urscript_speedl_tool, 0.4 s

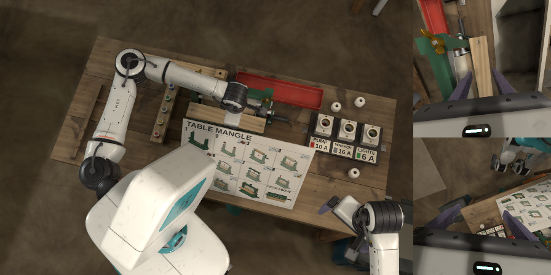R 326 1064 99, 0 100 0, -71 0 70, 128. L 64 1272 497, 4 99 14, -24 15 -96, 60. Base. Camera 2214, -3 95 31, 100 3 0

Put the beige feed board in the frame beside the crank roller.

speedl(in_tool([0.000, 0.000, 0.000, 0.00, 0.00, 0.00]), a=5) # right
rq_move(0) # right
speedl(in_tool([0.001, -0.030, -0.209, 0.00, 0.00, 0.00]), a=5) # left
rq_move(134) # left
set_base([0.000, 0.000, 0.000])
